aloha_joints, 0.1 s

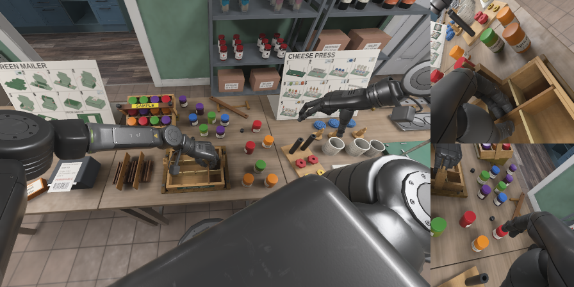R joints 104 131 -93 125 107 -70 -34, 198 -475 1072, 0 0 -100, 89 45 0, 96, tips 15 -12 123, 23 106 124, 6 106 125, -10 40 67, -21 39 60. L joints 87 -1 -127 82 -34 23 107, 331 -143 862, -2 -8 -100, 37 93 -8, 8, tips 15 -36 125, 23 -58 126, 6 -59 125, -10 -43 56, -22 -42 51. Torso joints 378. Base. Head -27 56. Camera 54 -36 1458, 50 -25 -83, -45 -89 0
[1.525, -0.017, -2.225, 1.427, -0.599, 0.406, 1.859, 0.08, 0.015, -0.036, 0.125, 0.023, -0.058, 0.126, 0.006, -0.059, 0.125, -0.010, -0.043, 0.056, -0.022, -0.042, 0.051, 1.816, 2.279, -1.627, 2.185, 1.864, -1.225, -0.589, 1.00, 0.015, -0.012, 0.123, 0.023, 0.106, 0.124, 0.006, 0.106, 0.125, -0.010, 0.040, 0.067, -0.021, 0.039, 0.060, 0.378, 0.000, 0.000, 0.000, -0.472, 0.977]

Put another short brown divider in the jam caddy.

[1.524, -0.017, -2.225, 1.426, -0.599, 0.407, 1.860, 0.10, 0.015, -0.035, 0.124, 0.023, -0.059, 0.126, 0.006, -0.059, 0.125, -0.010, -0.041, 0.061, -0.022, -0.040, 0.056, 1.816, 2.279, -1.627, 2.184, 1.864, -1.225, -0.589, 1.00, 0.015, -0.012, 0.123, 0.023, 0.106, 0.124, 0.006, 0.106, 0.125, -0.010, 0.040, 0.067, -0.021, 0.039, 0.059, 0.378, 0.000, 0.000, 0.000, -0.471, 0.976]
